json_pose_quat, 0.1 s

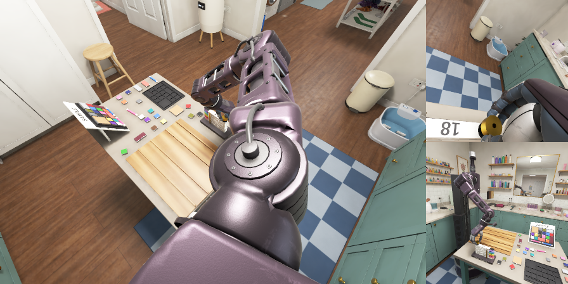R 267 -567 100, 0 0 -100, -75 -66 -1, 18, tips 11 23 104, 20 54 105, 5 53 104, -8 33 49, -18 33 44. Base. Head -64 56. Camera 82 -65 706, 24 -50 -83, -90 -44 0
{"arm": {"position": [0.267, -0.567, 0.100], "rotation": [0.003, -0.912, 0.410, -0.001], "gripper": 0.018, "thumb": [0.011, 0.023, 0.104], "index": [0.020, 0.054, 0.105], "middle": [0.005, 0.053, 0.104], "ring": [-0.008, 0.033, 0.049], "little": [-0.018, 0.033, 0.044]}, "base": [0.000, 0.000, 0.000], "head": [-1.121, 0.976]}

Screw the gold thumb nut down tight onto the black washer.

{"arm": {"position": [0.269, -0.569, 0.099], "rotation": [0.000, -0.799, 0.601, 0.001], "gripper": 0.003, "thumb": [0.015, 0.035, 0.101], "index": [0.019, 0.047, 0.104], "middle": [0.005, 0.050, 0.103], "ring": [-0.009, 0.034, 0.048], "little": [-0.018, 0.034, 0.044]}, "head": [-1.119, 0.976]}
